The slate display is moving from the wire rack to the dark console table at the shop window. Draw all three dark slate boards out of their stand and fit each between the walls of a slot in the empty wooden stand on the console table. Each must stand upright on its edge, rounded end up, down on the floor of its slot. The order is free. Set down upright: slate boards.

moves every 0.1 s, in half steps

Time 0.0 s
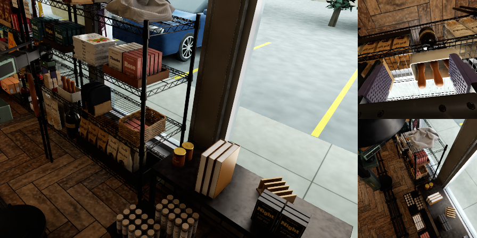C531 R295691684500600500423500564094e291642659

hold
R492500492501490498500
R478500481505474495500
R466498468508456492500
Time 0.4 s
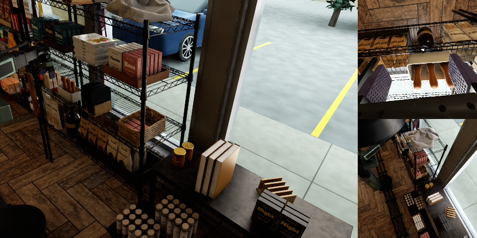C531 R292691681503600503415501552094e288642656

R457498458509440489497
R450498454508428485500
R450496454509418479491
R454494461508414475500
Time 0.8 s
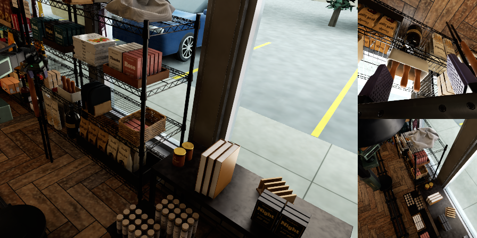C531 R281690671512598514401512497085e276642641

R462492469504414472489
R471492479502414470500
R480490487499414467489
R488488495498416463500
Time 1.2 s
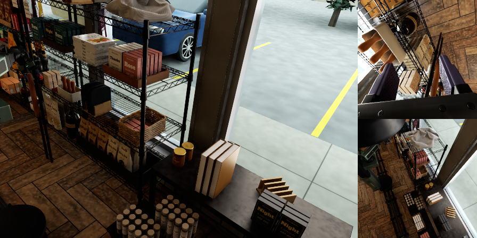C531 R276688667523594526429534438066e266642630

R495486504495416462489
R498484509492418458500
R501482510492420457489
R501482510489422453500
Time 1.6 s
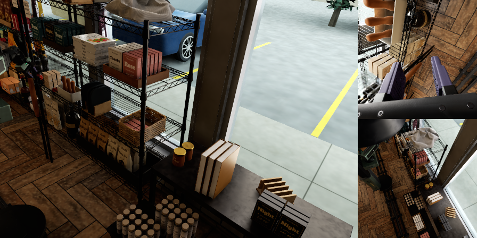C531 R275684668532587538493543410044e262642625

R503480510488424449489
R501478510487428447500
R500478508485432448490
R500480506485440452500
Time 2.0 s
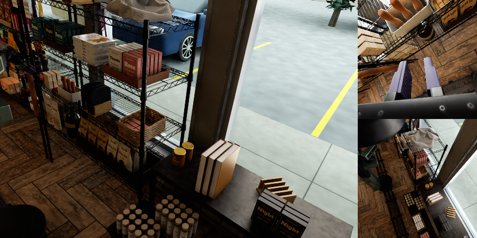C531 R276680670541577549555523419023e259642622

R500482506486450456500
R499484504488462466500
R499490502491474476500
R500494500496484485500
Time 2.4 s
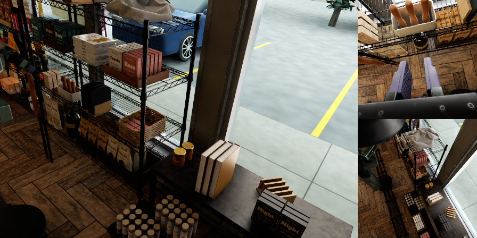C531 R275677671545571554577501436023e257642620

hold
R500500500500500500500
hold
hold
R500504500
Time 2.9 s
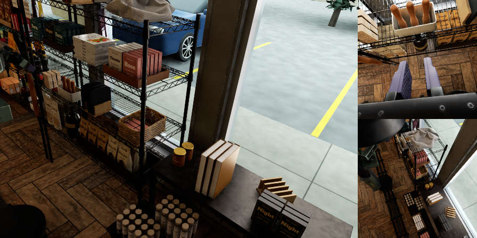C531 R275677671545571555578500437023e257642620

R500514500e500514500
R500528500e500528500
R500540500e500538500
R500550500e501544504
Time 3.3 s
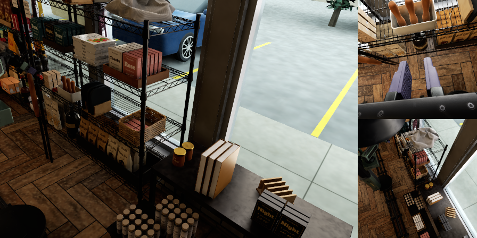C531 R275682671545571555577500437023e257648620

R500556500e503544503
R500554500e503542503
R500552500e501542502
R500552500e501542502
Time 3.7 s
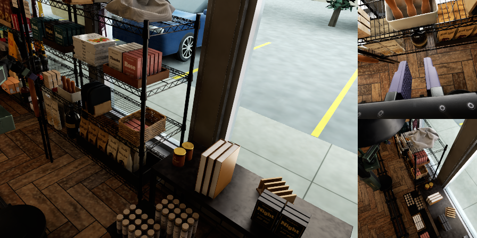C531 R275693671544572554577500437023e257658620

R500552500e501542502
R500550500e500542500
R500550500e500542500
R500550500e500542500
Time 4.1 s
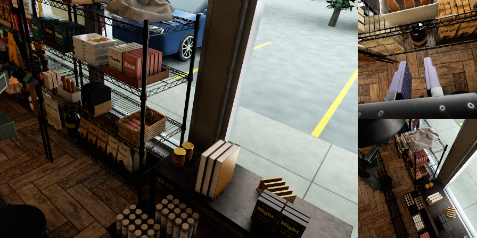C531 R275703671544572554577500437023e257668620

R500548500e500542500
R500540500e497542497
R500524500e497530497
R500508500
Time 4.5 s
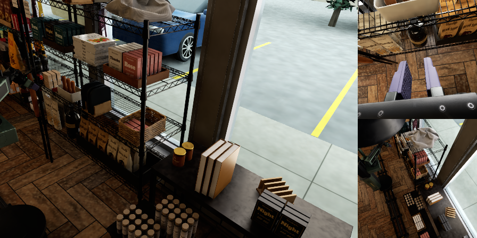C531 R275711671545571555577500437023e257677620

hold
hold
hold
hold
B500496500
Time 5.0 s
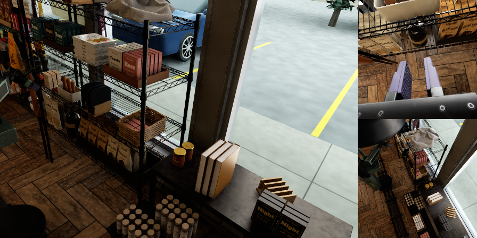C531 R275711671545571555577500437023e257676620

B500487500
B500476500
B500465500
B500456500
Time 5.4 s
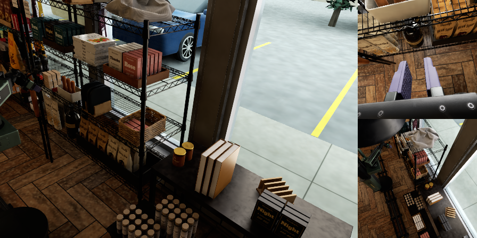C531 R283711665545571554577500437023e264676614

B501448500
B501442500
B500437500
B500436501
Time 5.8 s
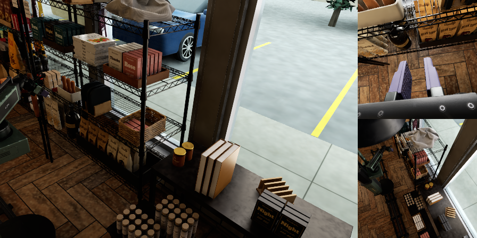C531 R302711649545571554577500437023e284676598

B500436501
B500437500
B501441500
B501448500
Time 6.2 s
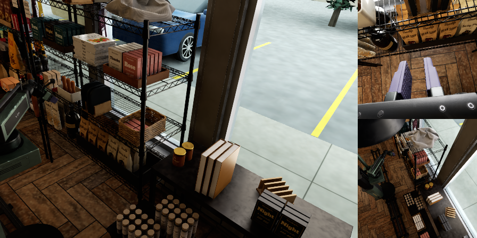C531 R324711631545571555578500437023e306676580

B500456500
B500465500
B500475500
B500486500
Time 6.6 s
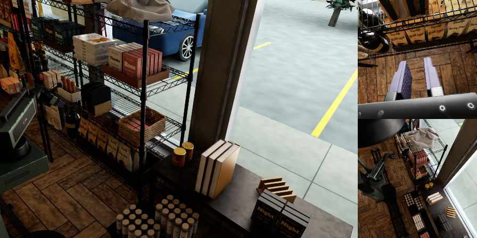C531 R337711621544571555578500437023e318676570

hold
hold
hold
hold
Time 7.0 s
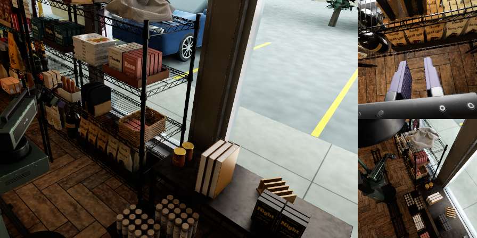C531 R337711621545571555578500437023e319676569

hold
hold
R515500517
R532500533
R547500549
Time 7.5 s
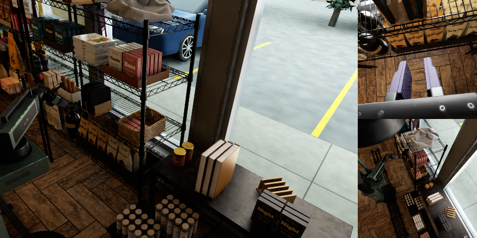C531 R341711624544571555578500437023e322676573

R556500557
R562500566
R565500567
R559500562
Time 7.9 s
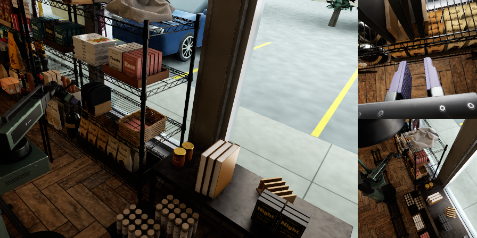C531 R354711638544571554578500437023e332676586

R550498552
R538498539
R527500528
R513500515
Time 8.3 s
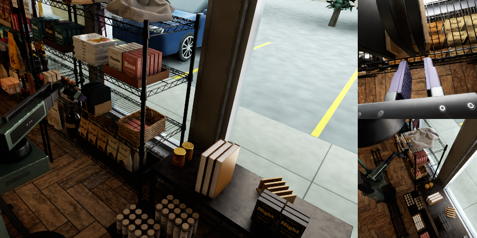C531 R363711647544571554578500437023e339676596

hold
hold
hold
R500500500
R507500502
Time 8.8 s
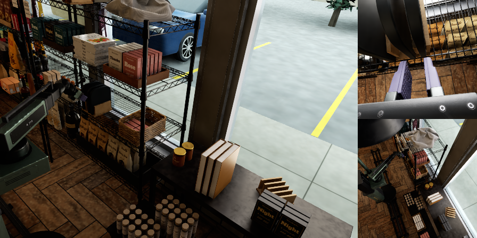C531 R364711648545571555578500437023e339676596

R520500505
R526500511
R526500520
R522500521
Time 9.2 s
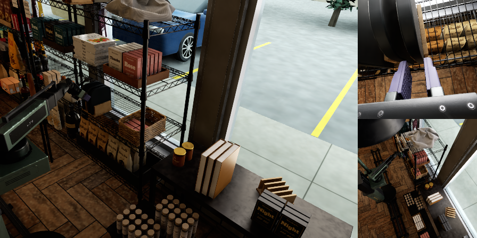C531 R369711651545571555578500437023e344676599

R518500518
R516500514
R516500514
R516500514
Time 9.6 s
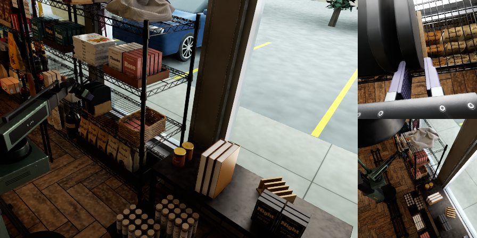C531 R373711655545571555578500437023e347676603

R515500515
R513500515
R513500517
R514500521
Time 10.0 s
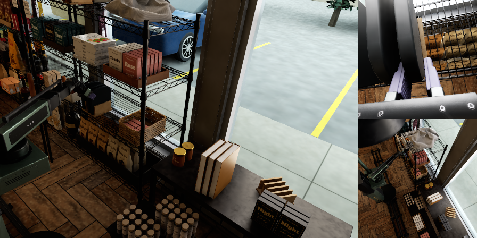C531 R376711658545571555578500437023e350676606

R517500522
R517500522
R515500523
R511500518
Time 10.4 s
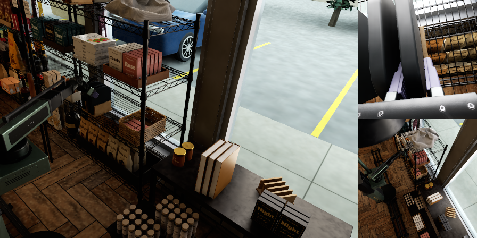C531 R379711663545571554578500437023e353676612

hold
hold
R500500500500500500477
hold
hold
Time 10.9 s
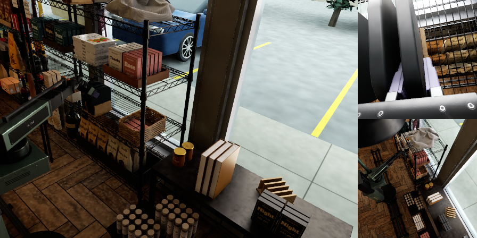C531 R379711664545571555578500437018e353676613

hold
hold
hold
R497494497503500497500
R495490495507500494500
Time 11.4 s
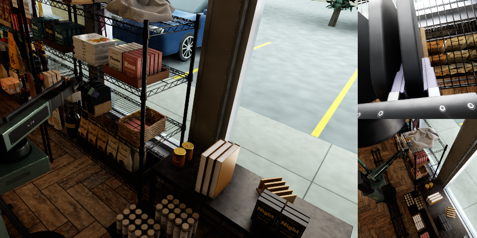C531 R379711664545570555578500437018e353676612

R492484492508500492500
R488484487510500493500
R478488475507500496500
R467490457
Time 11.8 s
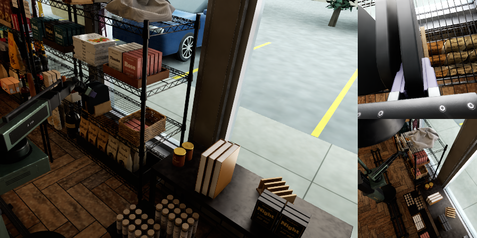C531 R375709659547567558577500437018e349676607

R455490444503500497500
R449492436
R446496432
R446496432
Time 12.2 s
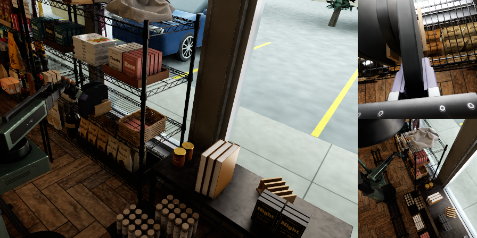C531 R364708645548566558577500437018e340676594

R446496432
R446496432
R444496433
R442496435501502498500
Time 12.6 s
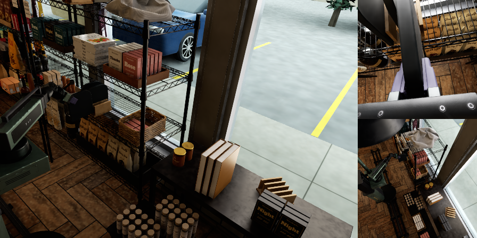C531 R352708630548566558577500436018e330676579

R433500440500508500500
R422504445499514502500
R422504451499514502500
R432502459501512502500
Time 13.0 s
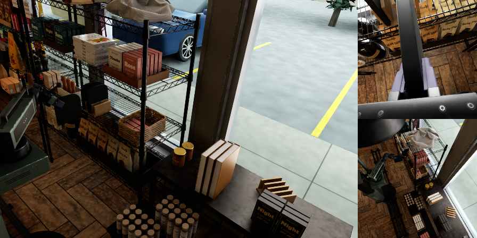C531 R336710619552569550570500429018e317676570

R448500469501510502500
R463498479502508499500
R480496489
R495496497
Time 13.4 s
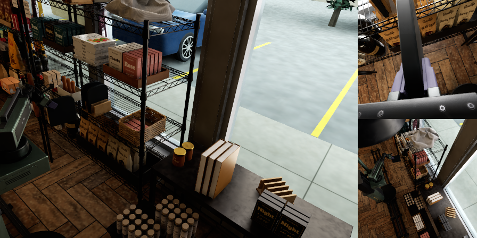C531 R329710614553570548567500426018e310676567

hold
hold
hold
B500498500
B500493500
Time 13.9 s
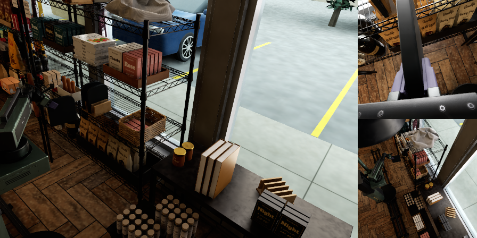C531 R329710615553570548567500426018e310676567

R499496498503500495500 B500487500
B500481500
B500475500
B500470500
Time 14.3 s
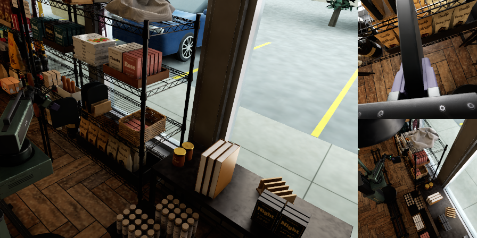C531 R335710610554569548567499426018e316676562

B500466499
B500461499
B500456500
B500452500
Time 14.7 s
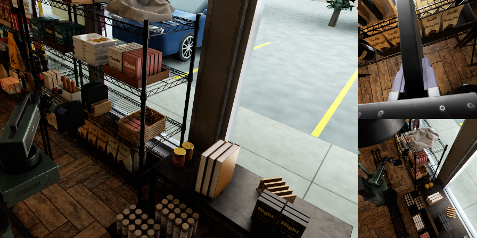C531 R349710599554569548567500426018e329676551

B501448500
B501444500
B500441499
B500438499
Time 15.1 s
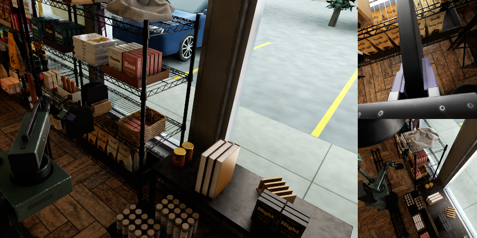C531 R368710583554569548567500425018e348676536

B500436500
B501434500
B501432499
B500429499
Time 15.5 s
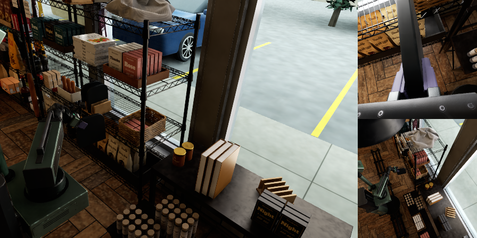C531 R391710565554570548566499425018e371676517

B500428500
B501428500
B501428499
B500428499
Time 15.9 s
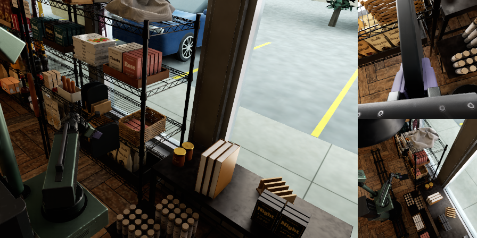C531 R416710544554570547566499425018e396676496

B501428500
B501429500
B500430499
B501433499
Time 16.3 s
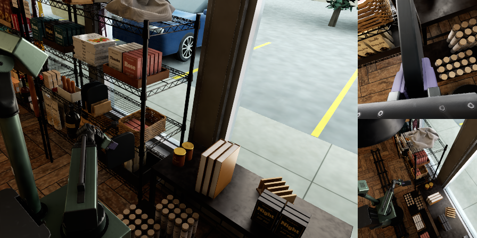C531 R441710524554569547566500425018e421676476

B501435500
B500437500
B501440500
B501444499
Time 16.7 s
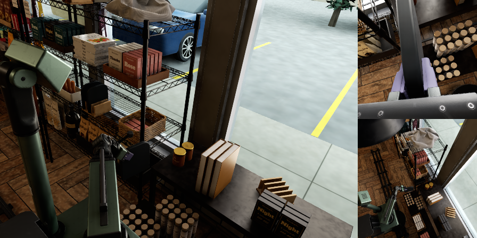C531 R463710506554569547566500425018e443676458

B500447499
B501451500
B501455500
B500459500
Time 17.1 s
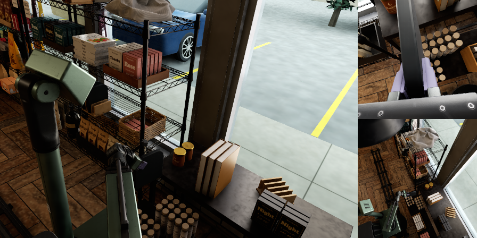C531 R481710492554570547566500425018e461676444

B501464500
B501469500
B500475499
B500480500
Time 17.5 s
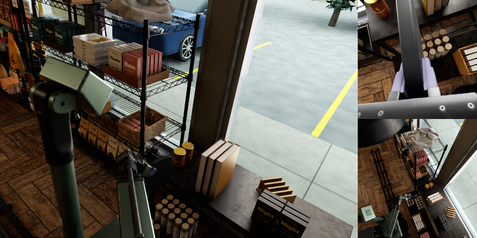C531 R492710483554569547566500425018e472676435

B500485500
B500490500
hold
hold
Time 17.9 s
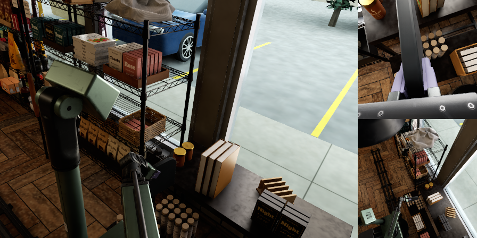C531 R495710480554569547566500425018e475676432

hold
hold
hold
R499498498
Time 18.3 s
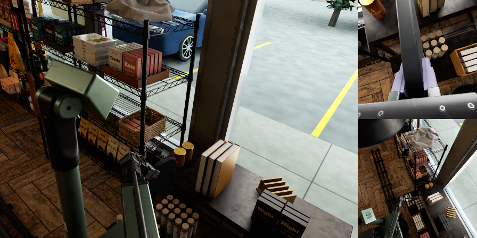C531 R495710480554569547566500425018e475676433

R499508498e498514499
R499520498e498526499
R498526501e498530499
R498516501e501520502
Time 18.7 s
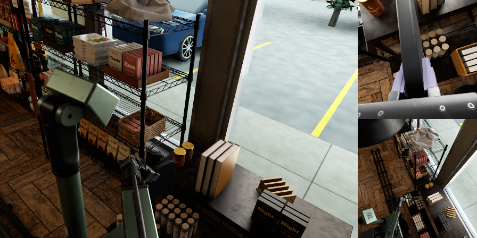C531 R495715480554570547566500425018e475681433

R499502498
hold
hold
hold
R524496497501506498500
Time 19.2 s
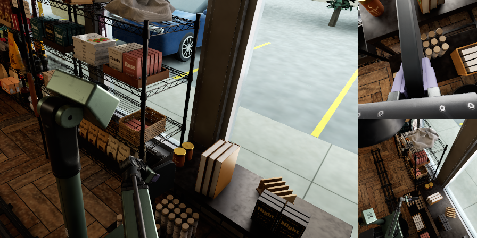C531 R495716480554570547566500425018e475682433

R551496496501512498500
R573496494503516497500
R587494490503520497500
R598494485503522497500
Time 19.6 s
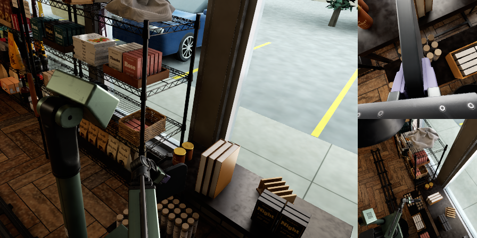C531 R510716479559570540557500418018e485682434

R601496484501522498500
R604496485501518498500
R603494488503516497500
R601494490503512495500
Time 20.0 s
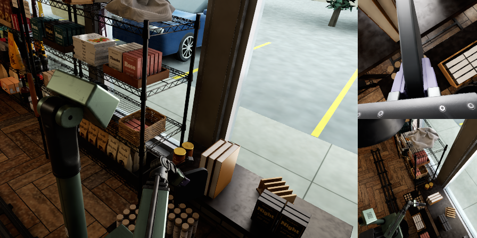C531 R534716476564570532544500410018e500682435

R602494494501506496500
R601496498
R600496501
R600496507501498498500
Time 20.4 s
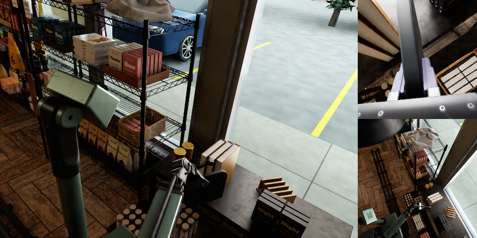C531 R556716476565570530542500409018e518682437

R599496512501494498500
R596494517501494496500
R596494523501494496500
R596496529501494498500
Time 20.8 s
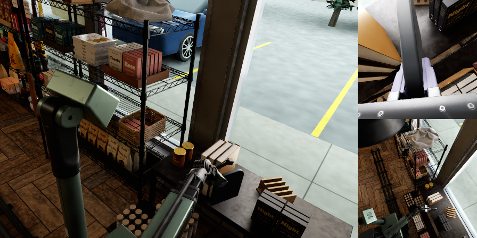C531 R578716480563570534547500412018e536682441

R595496535501496498500
R592494540501498496500
R590494545501498496500
R589496550501500498500
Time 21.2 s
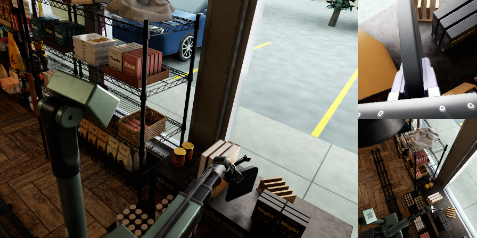C531 R599716489562570535549500413018e555682451

R587496552501502498500
R586494553503504497500
R587494552503506497500
R587494552501508498500
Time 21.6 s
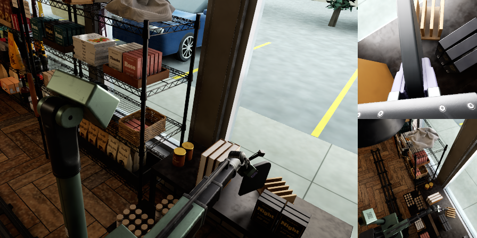C531 R618716500563571533546500411018e573682464

R589496550501510496500
R589494543501512498500
R590494539503514497500
R588494525503514497500
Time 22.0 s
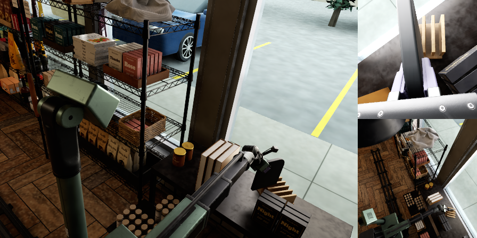C531 R639716510566571527538500407018e591682477

R582494510501512498500
R567494494501512498500
R553494483501510498500
R542494473501508498500
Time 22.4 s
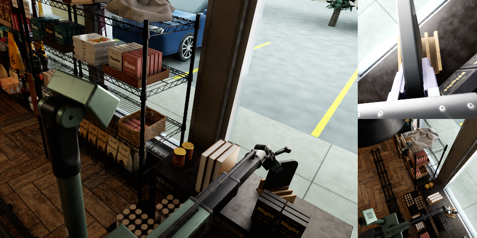C531 R654716510567571521530500404018e605682481

R538494464501506496500
R530494465501504496500
R520494469501504498500
R510494483
